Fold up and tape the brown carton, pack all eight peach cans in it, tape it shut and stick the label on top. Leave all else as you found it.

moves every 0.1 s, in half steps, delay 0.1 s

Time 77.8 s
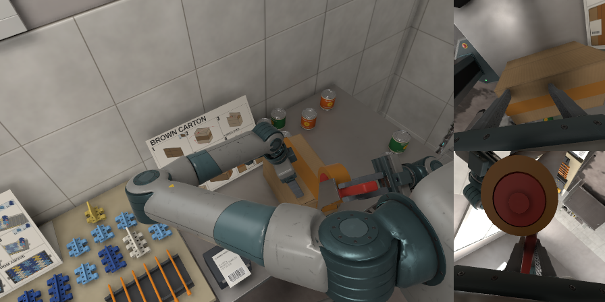C550 R558677359408478466519549415022e699716361 L535729400533594507478500598090e446651342

R562478631485500498500 L385422502499500511500
R560478633485500498500 L381430505497500511500
R561476635485500498500e526468543 L388440505497500511500
R561476635483500498500e520466544 L420458503
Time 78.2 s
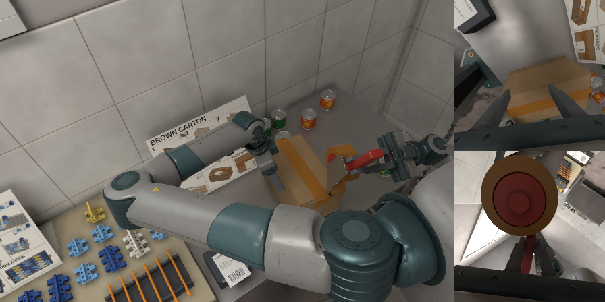C550 R567674380408477468521540411022e705711367 L516717401528596507478500597090e440640334

R561480637484500496500e519464549
R559492637485500491500e518462553
R557512636490500484500e519454563
R547552630498498469500
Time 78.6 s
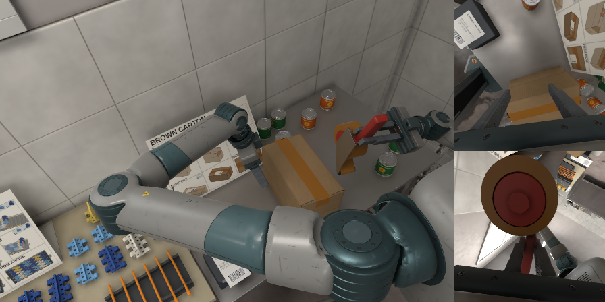C550 R577672402407478470523531408022e708704376 L508713401526596506478500597090e438638331

R536594621506494453500
R527632609515492438500
R520654598520490428500e492422602
R520664592523490423500e479426601
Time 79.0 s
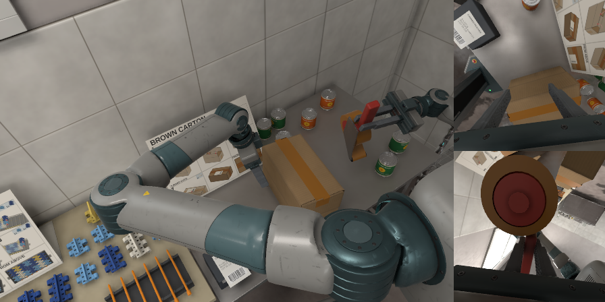C550 R583687422406503466533526409022e710693390 L509713401526597506478500597090e438638331

R522668589527490422500e462434597
R524670591529490424500e444446592
R524668591531490423500e428454587
R525666593531490423500e414462583
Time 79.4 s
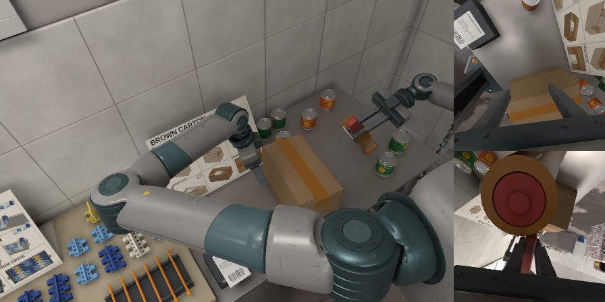C550 R586715437418545464549520415022e702684405 L509713401526597506478500597090e438637331

R527664594533490423500e401468580
R529662594534488425500e388478571
R529658594536488426500e377482566
R528650590535488431500e372488555
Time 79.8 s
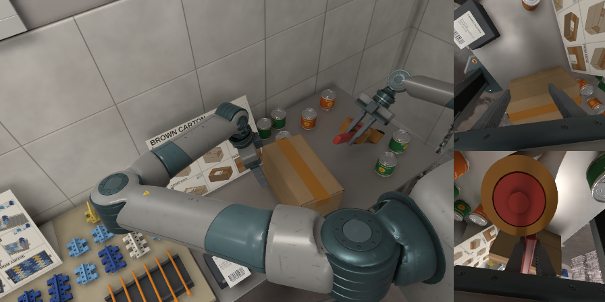C550 R590743452447579469560510421022e686680416 L509713401526597506478500597090e438638331

R526636582533490437500
R520614559525492454500
R511592534518496473500
R506568513511498487500
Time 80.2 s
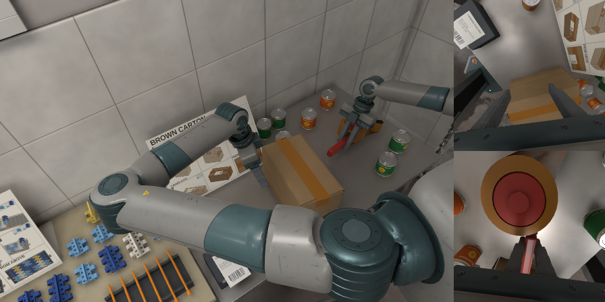C550 R594765465477595480566500425022e669680421 L508713401526596506478500597090e438638331

R502552501505500495538
R501530498
hold
R501506496
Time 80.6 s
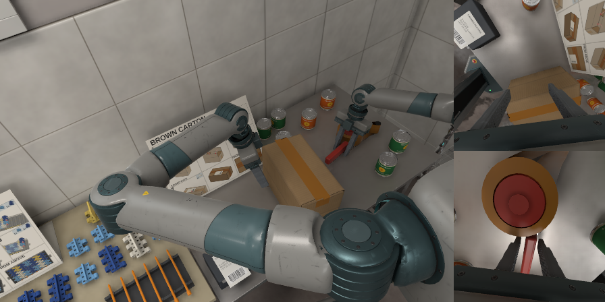C550 R595773466481596482567500425060e665683420 L509713401526596506478500597090e438638331

hold
hold
R501492496
R501460498
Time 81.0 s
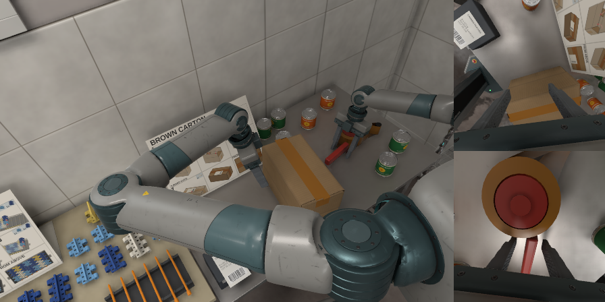C550 R594774466481597483567500425060e665683420 L508713401526596506478500597090e438638331

R501422498
R502394499
R502394499
R502424499
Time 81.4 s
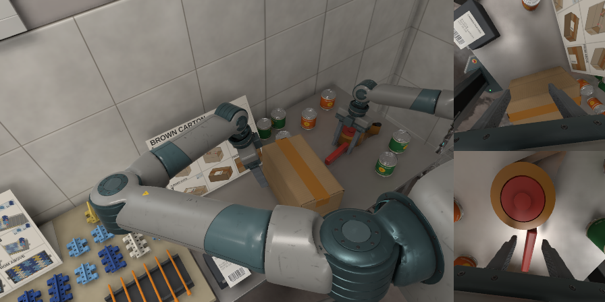C550 R594762466481597483567500425060e671678422 L509713401526596506478500597090e438638331

R499458498
hold
hold
hold
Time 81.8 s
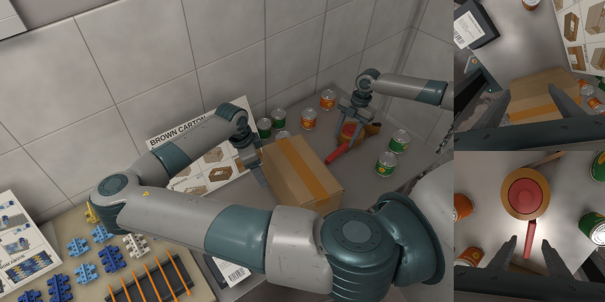C550 R594755466481597483567500425060e672676423 L508713401526596506478500597090e438638331

hold
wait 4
B496499500
B485495499
R503496495 B471491498
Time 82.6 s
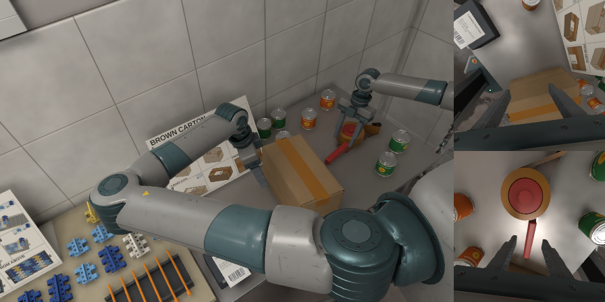C550 R595756466481597482567500425060e673676421 L509713401526596506478500597090e440638330

R508492492 B464490497
B469491498
B483495499
hold
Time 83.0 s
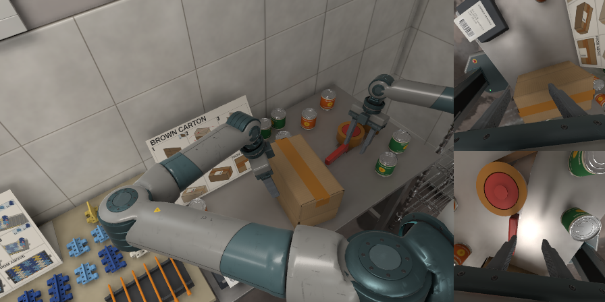C550 R605754453480597484566501425060e682676410 L518712388525597506478499598090e447638320

hold
hold
hold
hold
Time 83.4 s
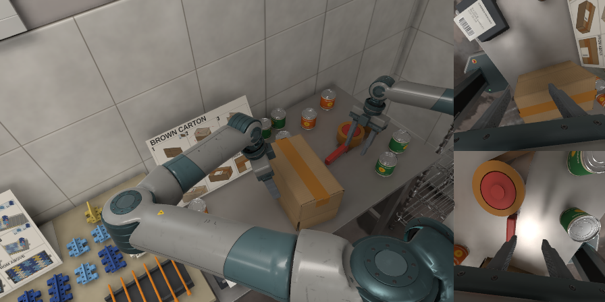C550 R602756456481596482566499425060e680676411 L516714392526596505478501598090e446638321

hold
hold
hold
hold
